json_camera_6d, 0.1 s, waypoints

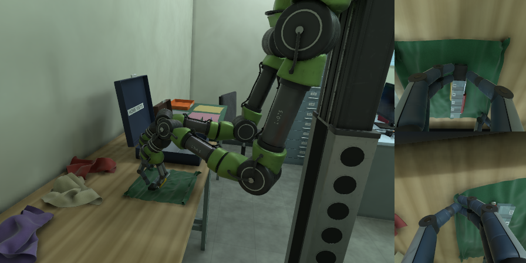R -218 154 1126, -4 95 31, 98 9 -16, 0, tips 0 -6 145, 12 3 147, -12 2 147. L -174 197 956, -5 95 31, -96 -12 23, 21, tips 0 19 143, 12 -19 145, -12 -19 145. Base. Camera 1356, 5 -95 -31
{"right": {"position": [-0.218, 0.154, 1.126], "rotation": [0.177, -0.297, 0.938, 0.983, 0.091, -0.157], "gripper": 0.000, "thumb": [0.000, -0.006, 0.145], "index": [0.012, 0.003, 0.147], "middle": [-0.012, 0.002, 0.147]}, "left": {"position": [-0.174, 0.197, 0.956], "rotation": [-0.259, 0.284, -0.923, -0.965, -0.121, 0.234], "gripper": 0.021, "thumb": [0.000, 0.019, 0.143], "index": [0.012, -0.019, 0.145], "middle": [-0.012, -0.019, 0.145]}, "base": [0.000, 0.000, 0.000]}

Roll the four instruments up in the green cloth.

{"right": {"position": [-0.219, 0.155, 1.126], "rotation": [0.178, -0.300, 0.937, 0.983, 0.098, -0.155], "gripper": 0.000, "thumb": [0.000, 0.025, 0.125], "index": [0.012, -0.022, 0.132], "middle": [-0.012, -0.024, 0.132]}, "left": {"position": [-0.178, 0.188, 0.949], "rotation": [-0.259, 0.284, -0.923, -0.965, -0.120, 0.233], "gripper": 0.024, "thumb": [0.000, 0.019, 0.144], "index": [0.012, -0.019, 0.146], "middle": [-0.012, -0.019, 0.146]}, "base": [0.000, 0.000, 0.000]}
